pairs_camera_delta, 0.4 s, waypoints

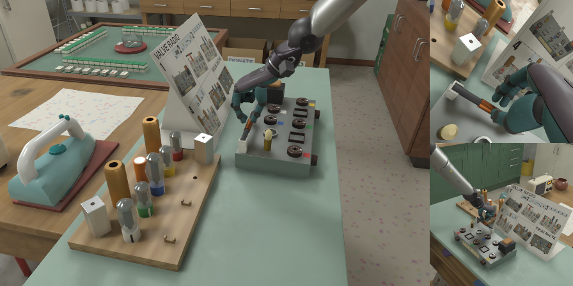R 86 -65 842, 2 83 56, -96 -14 23, 8, tips 15 35 124, 24 58 125, 6 59 125, -10 41 65, -22 39 59. Base. Camera 525, -1 -83 -56

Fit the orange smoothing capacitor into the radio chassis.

position x=-15 y=-15 z=-22 rotation rx=+0.1 ry=-0.2 rz=+0.3 grip=+28 thumb thumb_x=+0 thumb_y=-16 thumb_z=+0 index index_x=+0 index_y=+15 index_z=+1 middle middle_x=+0 middle_y=+15 middle_z=+0 ring ring_x=+0 ring_y=+0 ring_z=+0 little little_x=+1 little_y=+0 little_z=+0 | base forward=+0 left=+0 turn_left=+0.0
